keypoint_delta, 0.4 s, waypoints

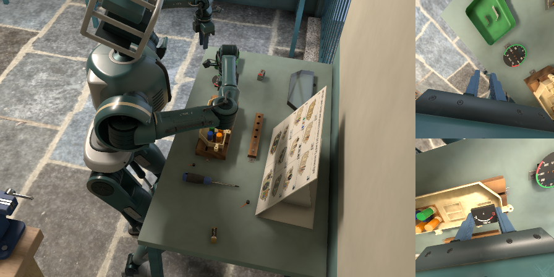R 100 1157 1285, 0 100 -1, 20 1 98, 47. L 13 1106 1560, 1 100 0, 44 -1 -90, 22. Base. Camera 1256, 2 74 68, 100 -3 0

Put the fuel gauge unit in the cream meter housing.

R502509499500499505499499495 L500500500 B500500500
